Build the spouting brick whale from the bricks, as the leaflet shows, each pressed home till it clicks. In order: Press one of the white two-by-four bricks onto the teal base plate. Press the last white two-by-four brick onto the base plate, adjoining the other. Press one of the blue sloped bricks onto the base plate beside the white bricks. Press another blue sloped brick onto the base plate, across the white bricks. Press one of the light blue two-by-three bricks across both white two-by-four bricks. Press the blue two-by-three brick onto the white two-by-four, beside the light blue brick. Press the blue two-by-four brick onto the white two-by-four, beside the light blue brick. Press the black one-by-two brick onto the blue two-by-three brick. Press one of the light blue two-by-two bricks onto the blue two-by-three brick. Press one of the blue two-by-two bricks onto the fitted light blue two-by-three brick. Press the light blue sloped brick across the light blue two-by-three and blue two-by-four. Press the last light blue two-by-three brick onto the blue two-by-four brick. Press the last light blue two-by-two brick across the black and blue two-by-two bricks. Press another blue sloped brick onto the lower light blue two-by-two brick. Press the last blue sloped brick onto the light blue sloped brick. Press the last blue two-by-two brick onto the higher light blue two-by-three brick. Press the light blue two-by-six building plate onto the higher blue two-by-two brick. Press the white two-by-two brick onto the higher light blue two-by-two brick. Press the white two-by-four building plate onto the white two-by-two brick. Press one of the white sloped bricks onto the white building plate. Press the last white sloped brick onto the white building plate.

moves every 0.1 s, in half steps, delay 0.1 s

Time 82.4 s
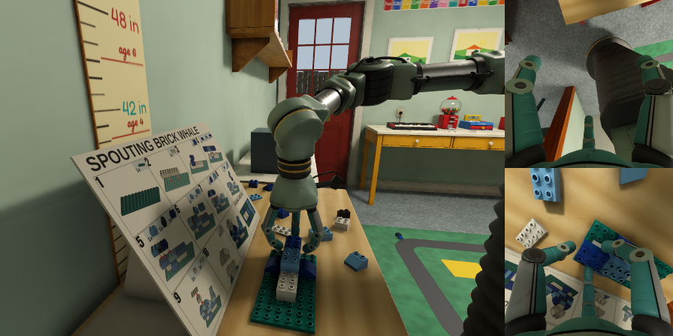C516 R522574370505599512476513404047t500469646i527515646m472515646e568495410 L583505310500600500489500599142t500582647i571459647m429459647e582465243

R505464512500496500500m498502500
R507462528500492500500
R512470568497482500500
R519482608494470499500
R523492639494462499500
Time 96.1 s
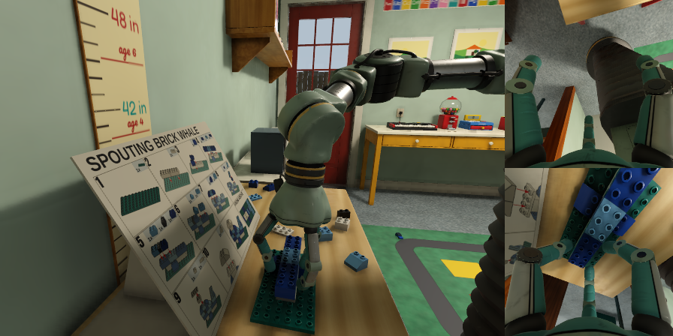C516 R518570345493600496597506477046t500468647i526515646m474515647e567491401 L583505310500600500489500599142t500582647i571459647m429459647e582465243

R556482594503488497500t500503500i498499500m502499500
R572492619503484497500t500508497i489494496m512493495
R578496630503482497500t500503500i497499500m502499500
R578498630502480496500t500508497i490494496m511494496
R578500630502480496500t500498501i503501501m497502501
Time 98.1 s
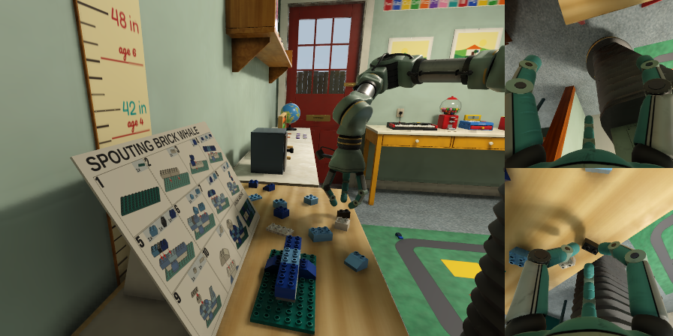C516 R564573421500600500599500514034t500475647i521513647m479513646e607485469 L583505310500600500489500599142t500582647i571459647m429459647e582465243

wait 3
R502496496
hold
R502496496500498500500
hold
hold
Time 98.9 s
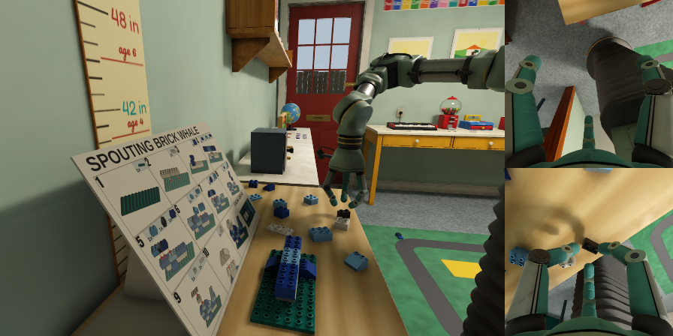C516 R564573420500600500599500515034t500475647i521513647m479513646e606485468 L583505310500600500489500599142t500582647i571459647m429459647e582465243

hold
R502512499
R502524499
R502534499
R502532499
R502524499
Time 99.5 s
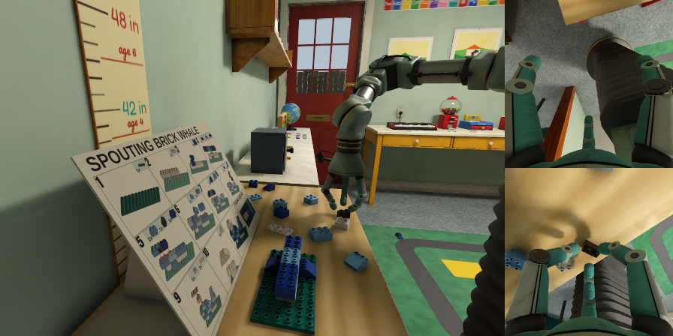C516 R564577420500600500599500515034t500475647i521513647m479513646e605488468 L583505310500600500489500599142t500582647i571459647m429459647e582465243

R502516499
hold
hold
hold
Rt500505500i496497500m503498501
R503498497i495497500
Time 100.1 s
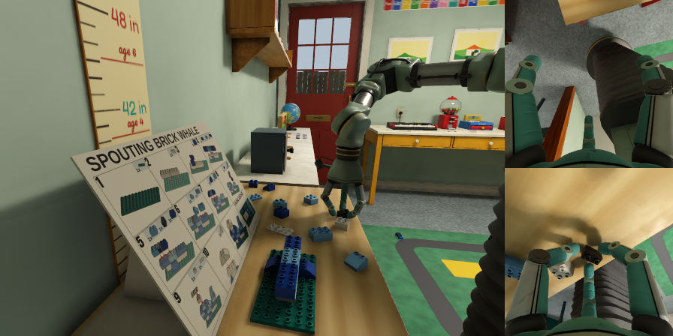C516 R564580420500600500599500515034t500475647i521513647m479513646e605489468 L583505310500600500489500599142t500582647i571459647m429459647e582465243

Rt500505500m504498500
Rt500505500i495497500m505497500
Rt500505500i495497500m505497500
Rt500505500i495497500m505497500
Rt500505500i495497500m505497500
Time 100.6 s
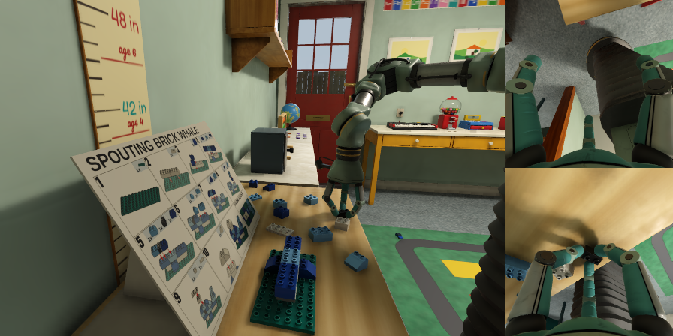C516 R564581420500600500599500515019t500483647i515508647m484509647e605489468 L583505310500600500489500599142t500582647i571459647m429459647e582465243

Rt500502499i496498498m504498498
Rt500506497i491495495m509495495
Rt500510494i486492491m513492491
Rt500511494i485492491m514492492
hold
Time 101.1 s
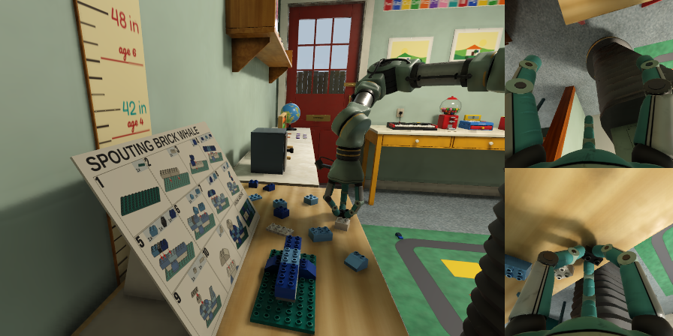C516 R564581420500600500599500515014t500485646i513507647m486508646e605489468 L583505310500600500489500599142t500582647i571459647m429459647e582465243

Ri486493492
hold
hold
R502488499
R500478497
R495460491500502500500
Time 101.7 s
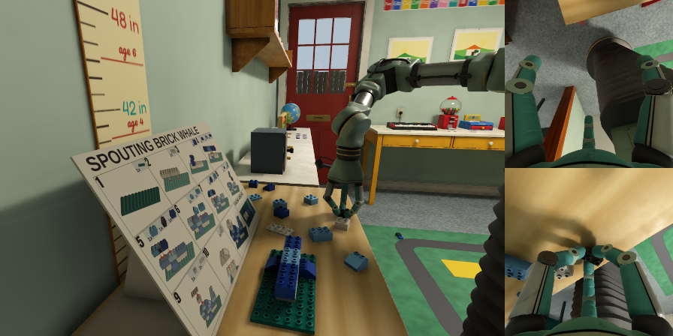C516 R564580420500600500599500515014t500486646i513507646m486508646e605489468 L583505310500600500489500599142t500582647i571459647m429459647e582465243

R485446479500504500500
R463442452500510500500
R445448426500514500500
R426458403500518500500
R416466391500520500500e404482402
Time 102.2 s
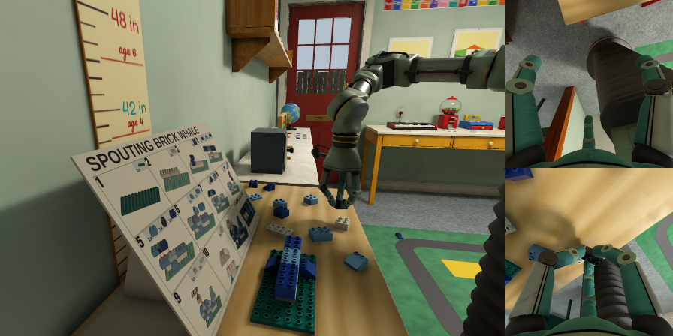C516 R555569410500600500600500508014t500486646i513507646m486508646e597484461 L583505310500600500489500599142t500582647i571459647m429459647e582465243

R410474385500522500500e403488388
R409480383501522502500e410498385
R409484383501522502500t500508497m514495493e417506377
R410486385501522502500e426514375
R413492388500520500500e435516370
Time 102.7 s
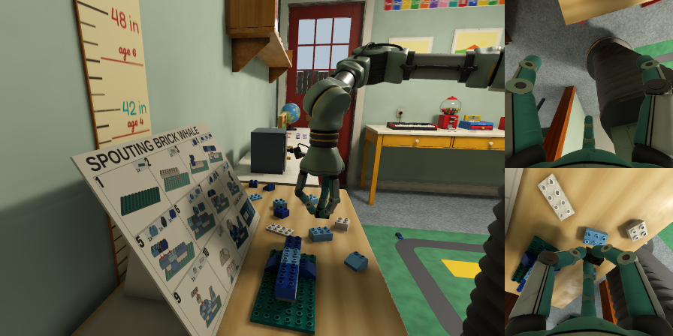C516 R535566386500600501600500492012t500487646i513506646m486507646e578483436 L583505310500600500489500599142t500582647i571459647m429459647e582465243

R418494394500518500500
R431498409498516501500
R445498426500514503500
R465502454500510503500t500507496i485494492m515495493
R480504472
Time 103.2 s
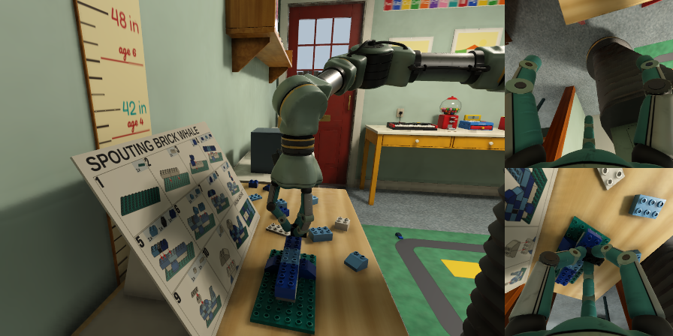C516 R521565368501600501598499481012t500487646i513506646m486507646e570486417 L583505310500600500489500599142t500582647i571459647m429459647e582465243

hold
R499502496
hold
hold
hold
Ri485495492
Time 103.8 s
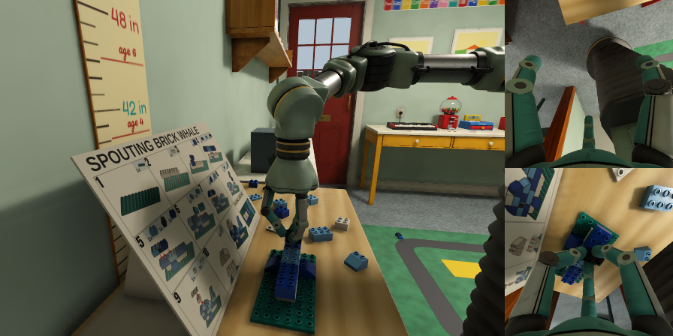C516 R519566365500600501598500479012t500488645i513506646m486507646e569487412 L583505310500600500489500599142t500582647i571459647m429459647e582465243

hold
hold
R504498505
Rt500506497i484495492m516495492
hold
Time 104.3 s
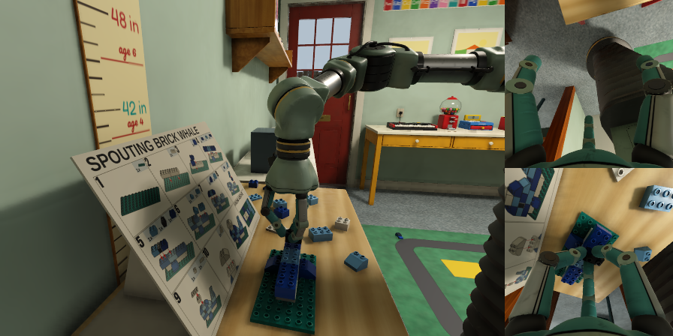C516 R519567366500600501598500479012t500488645i512507646m486507646e569487412 L583505310500600500489500599142t500582647i571459647m429459647e582465243

R503496500
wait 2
R501502502499508496500
R498506504496514493500
R498510504495514491500m516496492
R498510501
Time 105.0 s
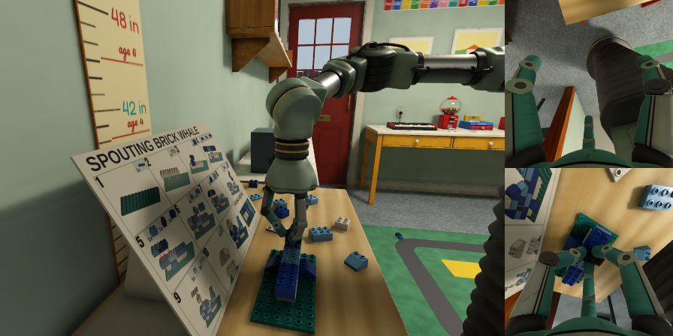C516 R519567366502600500597498476012t500488645i512507646m486508646e569488412 L583505310500600500489500599142t500582647i571459647m429459647e582465243

R502508499
R504506499
hold
hold
hold
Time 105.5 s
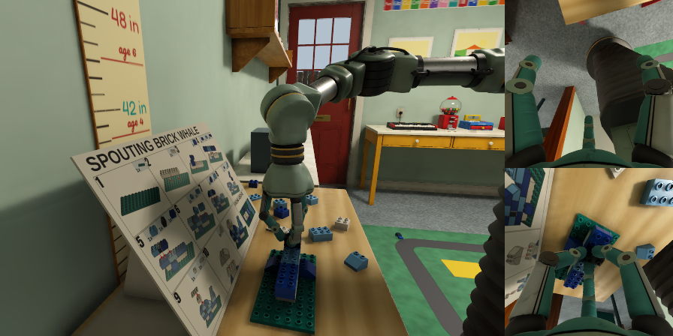C516 R519569366504600498596495473012t500488645i512507646m486508646e568490411 L583505310500600500489500599142t500582647i571459647m429459647e582465243

Rt500505498
R503500500
R503504500502502499500
R503506500
R503508500
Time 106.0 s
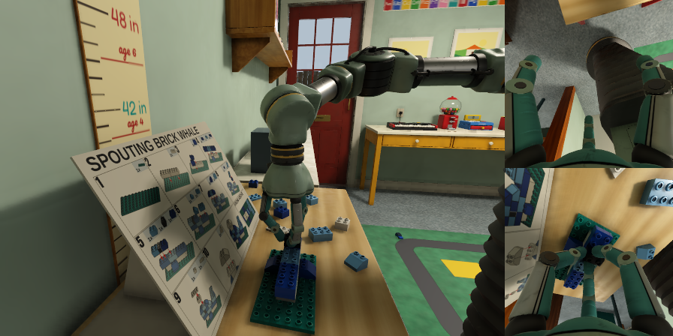C516 R519569366505600499596495472012t500487645i512507646m487508646e568490410 L583505310500600500489500599142t500582647i571459647m429459647e582465243

R503510500
R503510500
R504508502
hold
hold
R503502500t500503499i488496494m512497495
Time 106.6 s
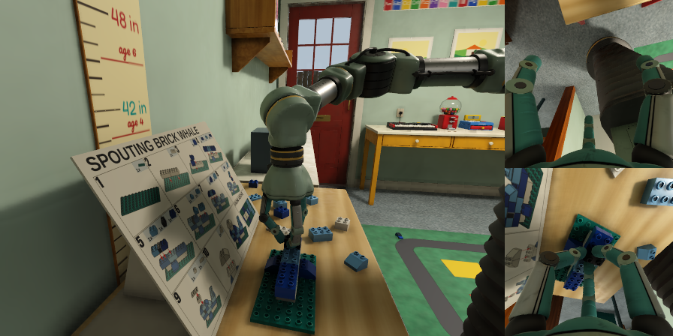C516 R519570366505600499596495472012t500488645i512507646m487508646e568491410 L583505310500600500489500599142t500582647i571459647m429459647e582465243

R504498502t500501499i496499498m504499498
R503496500t500499500i501500500m499500500
Rt500498500i502501500m498501500
R503496500t500497500i502502500m498502500
R504494502t500496500i503502500m497502500
R504492502t500490501i508506500m492505500
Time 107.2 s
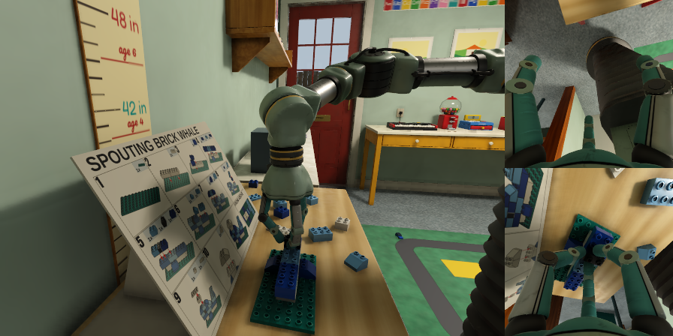C516 R519570366505600499596495472018t500485645i515508646m484509646e568491410 L583505310500600500489500599142t500582647i571459647m429459647e582465243

R503488500t500491501i507505500m494504500
R503480500t500493501
R503472503t500496500i503502500m498501500
R507464512500496500500t500493500i505503500m495503500
R511462530500490500500
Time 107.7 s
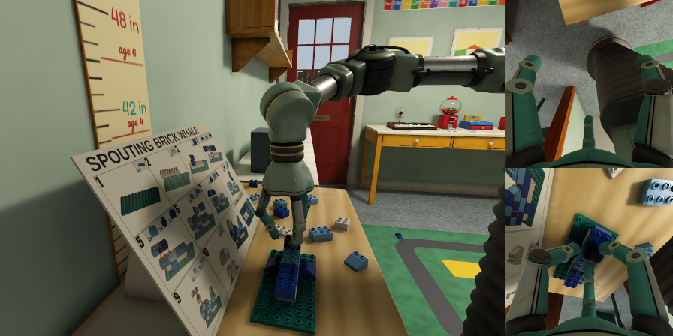C516 R519567366505600499596495472036t500474646i522513646m478513646e568488411 L583505310500600500489500599142t500582647i571459647m429459647e582465243

R526470572500478503500
R540482615500464503500
R551494647498456504500
R556500656498450501500
R554502657498450501500
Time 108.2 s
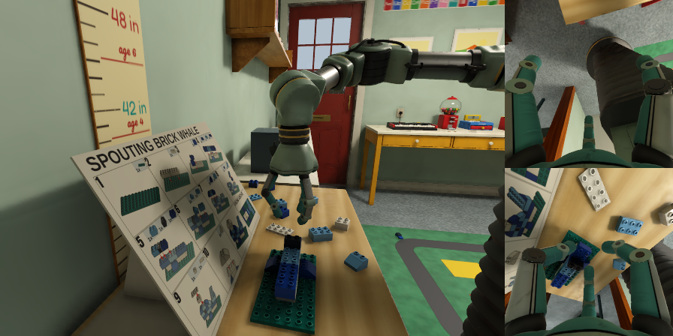C516 R525563386503600499600497493046t500469646i526515646m473516646e576483434 L583505310500600500489500599142t500582647i571459647m429459647e582465243

R554504655500450503500
R554508655500452503500
R554510655500452503500
R553516653501452502500
R552520649501452502500
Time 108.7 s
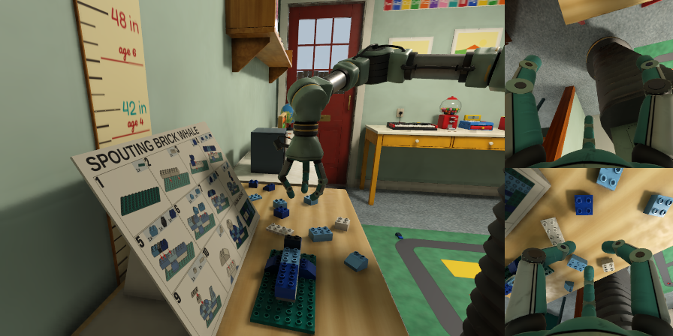C516 R536565419501600499596499529046t500469646i527515646m473516646e594482458 L583505310500600500489500599142t500582647i571459647m429459647e582465243

R547528630501456502500
R539532608501464502500
R526530569501476502500
R515526540501486502500
R507516515
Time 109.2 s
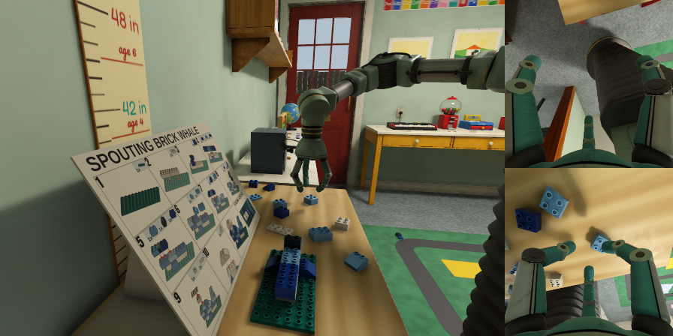C516 R545571444500600500584500554046t500469646i527515646m473516646e606486468 L583505310500600500489500599142t500582647i571459647m429459647e582465243

hold
hold
hold
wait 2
R502496496
R501496494
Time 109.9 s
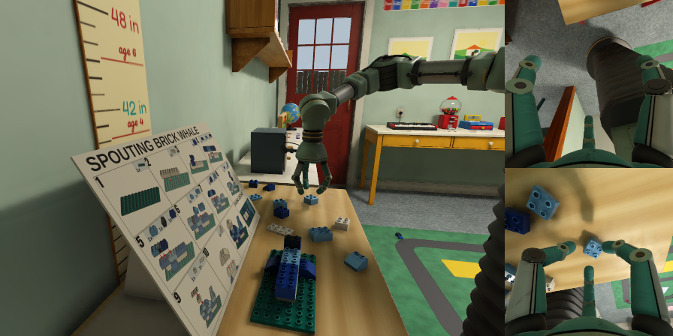C516 R545573445500600500583500555046t500469646i527515646m473516646e606486468 L583505310500600500489500599142t500582647i571459647m429459647e582465243

hold
hold
hold
R502510499
R502522499
R502532499
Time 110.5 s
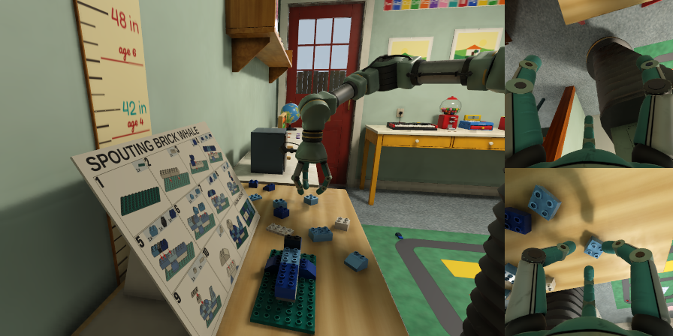C516 R545573444500600500583500555046t500469646i527515646m473516646e606486468 L583505310500600500489500599142t500582647i571459647m429459647e582465243

R502530499
R503524497
R503514497
hold
hold
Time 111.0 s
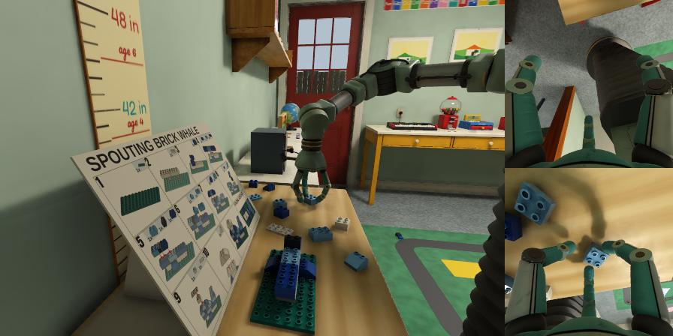C516 R545580444500600500583500555046t500469646i527515646m473516646e604490467 L583505310500600500489500599142t500582647i571459647m429459647e582465243

hold
R502498499t500508500i493496500m506496500
Rt500512500i490494500m510494500
Rt500512500i490494500
Rt500508500i495497500m505497500
Rt500500498i495498497m504499497
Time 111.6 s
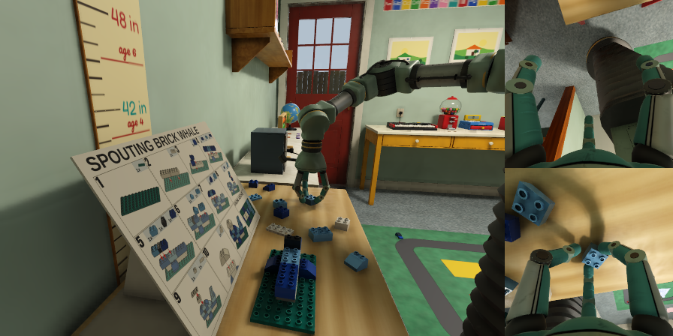C516 R545580444500600500583500555030t500480647i522511648m478512647e604490467 L583505310500600500489500599142t500582647i571459647m429459647e582465243

Rt500503497i489495494m511495495
Rt500507495i483492490m517492491
Rt500508496i483492491m518492492
Rm517494492
Ri483495493
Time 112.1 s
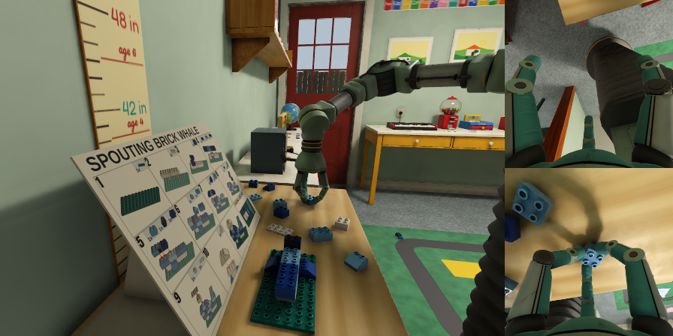C516 R545580444500600500583500555024t500485643i521507645m478508645e604490467 L583505310500600500489500599142t500582647i571459647m429459647e582465243

Ri483496493
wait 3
R502488499
R503476497500502500500
R500456490500508500500
R498444478500518500500
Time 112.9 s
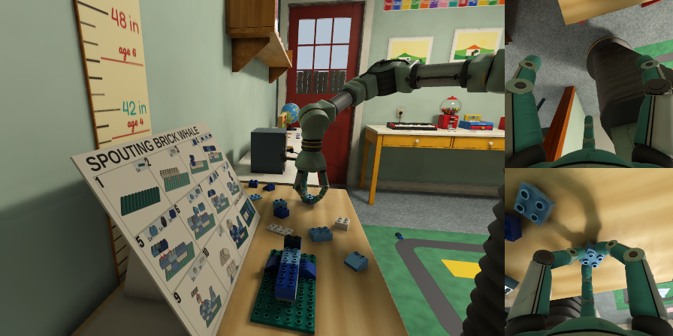C516 R545578444500600500584500555024t500485643i521507645m478508645e605489468 L583505310500600500489500599142t500582647i571459647m429459647e582465243

R489440458498538501500
R484444436497560500500
R477452418497578500500m517496493
R475460409497588500500
R473468404497592500500
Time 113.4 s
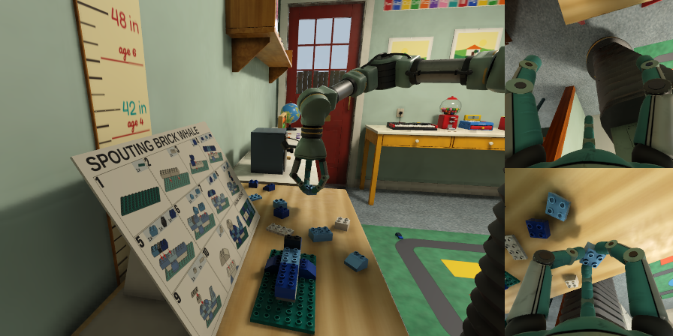C516 R541567433499600499598501521024t500485643i521507645m478508645e600485464 L583505310500600500489500599142t500582647i571459647m429459647e582465243

R474476402497594500500
R476480401496596498500
R476482401496596498500
R474484402494596499500i482497492e449504444
R474486402494594499500
